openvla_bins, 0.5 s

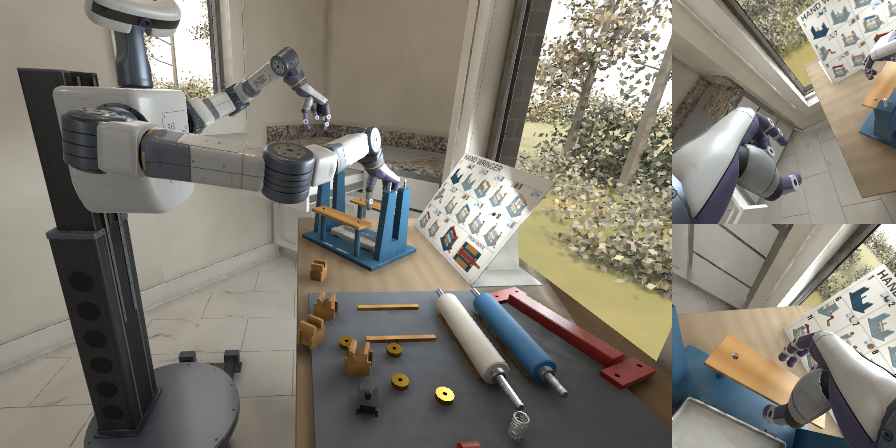R 129 -63 1068, -6 93 37, 73 -21 65, 63, tips 15 8 124, 24 86 126, 7 85 125, -10 40 64, -22 40 57. L -68 -335 1200, -4 94 34, -96 5 -27, 25, tips 15 -19 124, 15 -75 125, 6 -43 74, -10 -41 66, -22 -39 60. Base. Camera 1258, 4 -94 -35

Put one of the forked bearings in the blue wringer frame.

128 114 123 128 128 128 168 128 128 128 128 128 128 128 128 128 128 128 128 128 128 128 128 128 128 128 128 128 67 128 128 128 128 128 128 128 128 128 128 128 128 128 128 128 128 128 128
